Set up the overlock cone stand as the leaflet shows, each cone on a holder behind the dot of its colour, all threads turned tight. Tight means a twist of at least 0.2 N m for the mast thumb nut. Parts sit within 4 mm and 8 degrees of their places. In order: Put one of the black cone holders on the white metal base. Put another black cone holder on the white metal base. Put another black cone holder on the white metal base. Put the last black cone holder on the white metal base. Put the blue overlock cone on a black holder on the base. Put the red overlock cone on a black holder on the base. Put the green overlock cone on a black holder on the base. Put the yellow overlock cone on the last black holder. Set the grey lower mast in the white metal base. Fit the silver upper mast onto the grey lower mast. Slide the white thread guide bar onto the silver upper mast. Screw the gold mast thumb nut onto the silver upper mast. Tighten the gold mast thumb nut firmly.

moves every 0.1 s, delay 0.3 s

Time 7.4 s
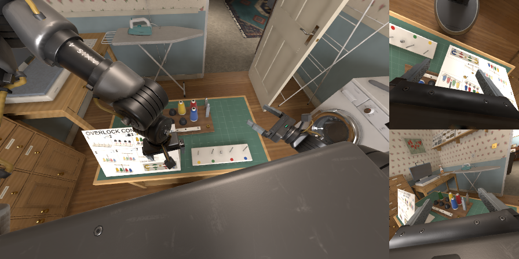C559 R560608335433507574574500567110e611618223 L468624295500600500403500476110e426511310 E486559

hold
B500500498
B500500492
B500500483
B500500474
B500500466
R502500499 B500500458
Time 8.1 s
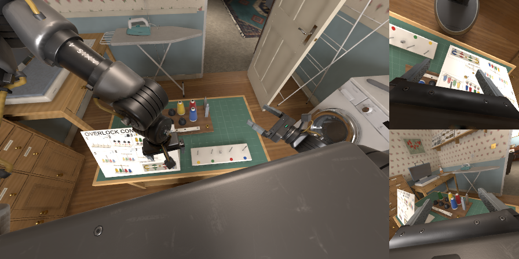C559 R560608335433507574574500567110e612618224 L468624295500600500403500476110e426511310 E486559

L501500500 B500500450
B500500443
B500500438
B500500432
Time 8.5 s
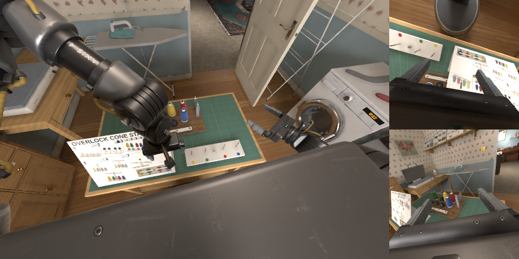C559 R560608335433507574574500567110e612618225 L468624295500600500403500476110e424511309 E486559

B500500428
B500500424
B500500420
R501500499 B500500417
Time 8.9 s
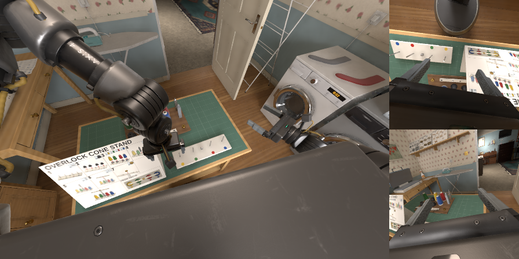C559 R560608335433507574574500567110e612618226 L468624295500600500403500476110e424511308 E486559

B500500416
B500500414
B500500413
B500500415
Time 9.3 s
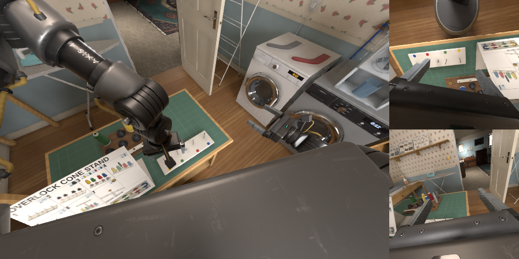C559 R560608335433507574574500567110e612618226 L468624295500600500403500476110e424511308 E486559

B500500418
L500500500 B500500420
B500500425
B500500428
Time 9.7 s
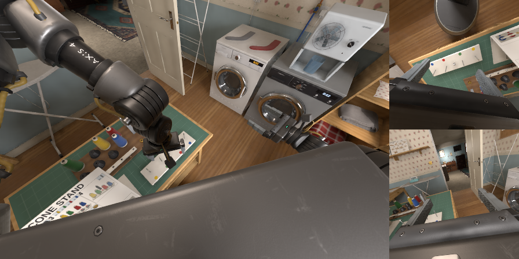C559 R560609335433507574574500567110e612618223 L468624295500600500403500476110e426511310 E486559

R499499500 B500500434
B500500439
B500500446
R499500500 B500500452
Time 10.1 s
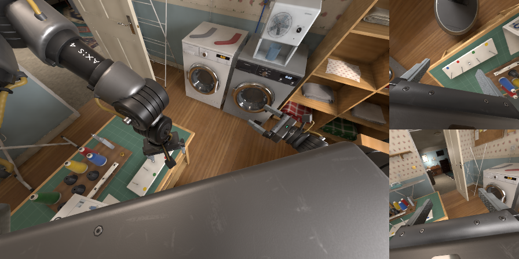C559 R560608335433507574574500567110e611618226 L468624295500600500403500476110e424511308 E486559

B500500460
B500500468
R499500500 B500500477
L498500499 B500500485
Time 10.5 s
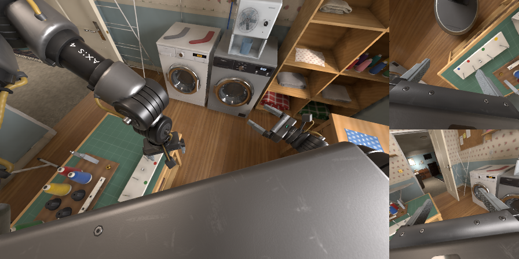C559 R560608335433507574574500567110e611618223 L468624295500600500403500476110e426512310 E486559

R498500501
B493500498
B479500499
B463500498
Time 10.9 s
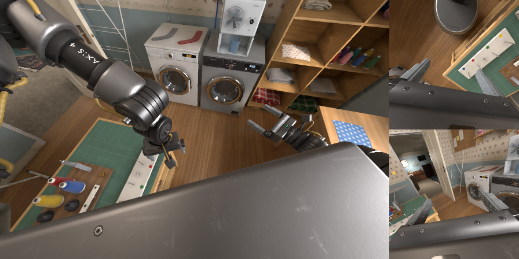C559 R560608335433507574574500567110e611618223 L468624295500600500403500476110e426512310 E486559

B451500498
L502497493 B444500497
B442500497
B447500497
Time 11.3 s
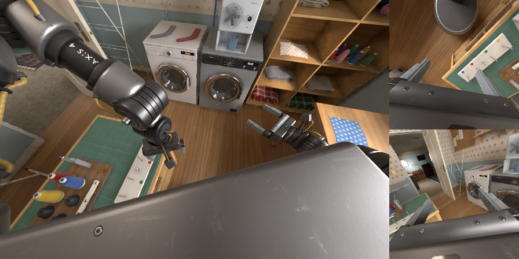C559 R560609335433507574574500567110e611618224 L468624294500600499403500476110e426511311 E486559

B454500498
B469500498
B485500499
hold
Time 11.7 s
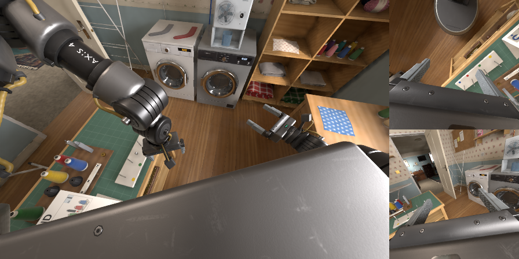C559 R560608336433507574574500567110e611618224 L468624295500600500403500476110e426511311 E486559

hold
hold
hold
hold
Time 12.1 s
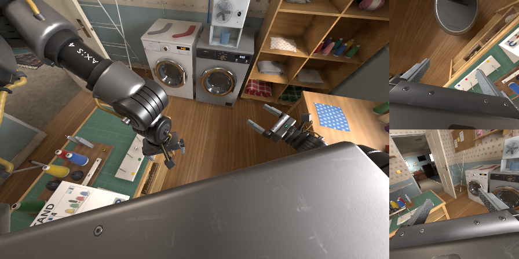C559 R560608335433507574574500567110e611618223 L468624295500600500403500476110e426511310 E486559

hold
hold
hold
R499500501
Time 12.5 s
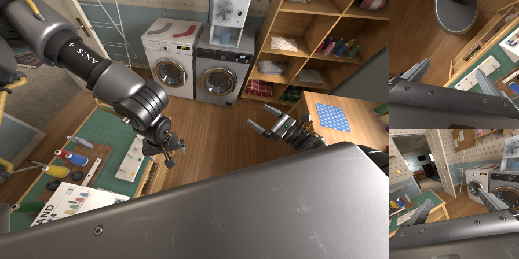C559 R560608336433507574574500567110e611618224 L468624295500600500403500476110e426511311 E486559

hold
hold
E513499
E538497
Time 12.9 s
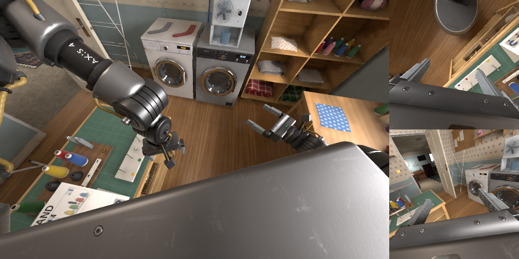C559 R560608335433507574574500567110e612618223 L468624295500600500403500476110e426511310 E486559

E572494
E604491
R500500500 E628488
E639487
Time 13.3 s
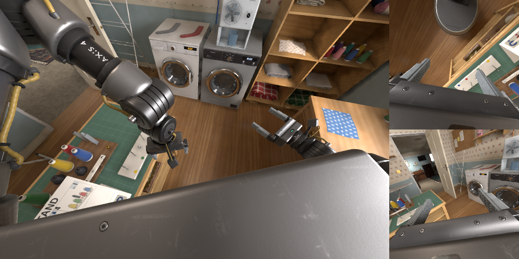C559 R568608330439507579580500561110e610618214 L473624297500600500401500484110e432512315 E490559

E636488
E620490
E591492
E554495
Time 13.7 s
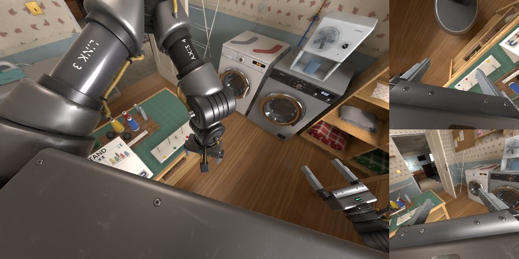C556 R606609279487507599599500513110e585619158 L508625298500600500406500535110e482512335 E520556

hold
hold
hold
hold
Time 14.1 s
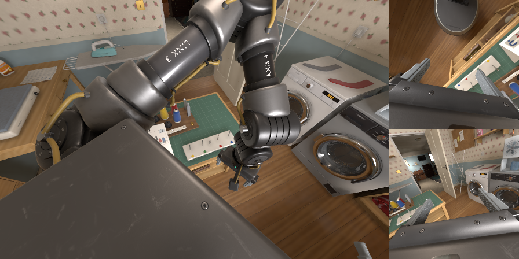C554 R615610233525507596597500475110e550620128 L531625288500600500427500568110e521513331 E542554

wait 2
L499500511500494499500
L499500524500488497494
L497500539499480496500
L495500548499475494494
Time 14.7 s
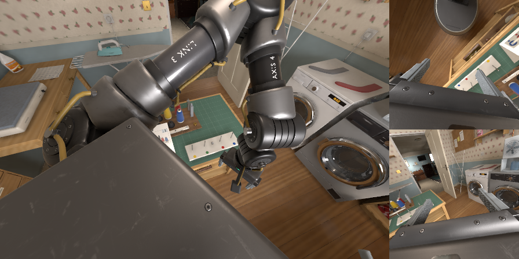C554 R615610232526507596596500474110e549620128 L532625287500600500427500569110e522513331 E543554

L494500552498472494500
L493500551499471494496e455501538
L492500549499471494500e453507537
L491499547499471494496e450514536
